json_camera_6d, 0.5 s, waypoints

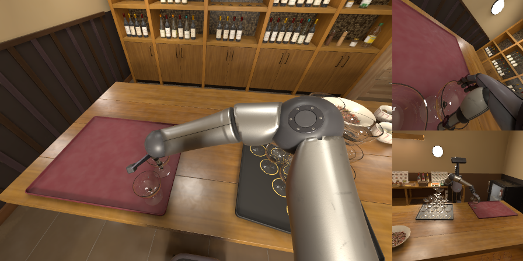R -150 98 555, 0 69 72, -49 -63 60, 81, tips 7 -9 103, 18 86 103, 3 89 102, -11 86 102. Base. Camera 1500, 0 -69 -72
{"arm": {"position": [-0.150, 0.098, 0.555], "rotation": [-0.873, 0.351, -0.339, -0.488, -0.632, 0.602], "gripper": 0.081, "thumb": [0.007, -0.009, 0.103], "index": [0.018, 0.086, 0.103], "middle": [0.003, 0.089, 0.102], "ring": [-0.011, 0.086, 0.102]}, "base": [0.000, 0.000, 0.000]}

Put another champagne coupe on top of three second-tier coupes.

{"arm": {"position": [-0.136, 0.069, 0.533], "rotation": [-0.889, 0.329, -0.318, -0.457, -0.643, 0.615], "gripper": 0.068, "thumb": [0.008, 0.004, 0.106], "index": [0.017, 0.081, 0.104], "middle": [0.003, 0.085, 0.103], "ring": [-0.010, 0.082, 0.103]}, "base": [0.000, 0.000, -0.001]}
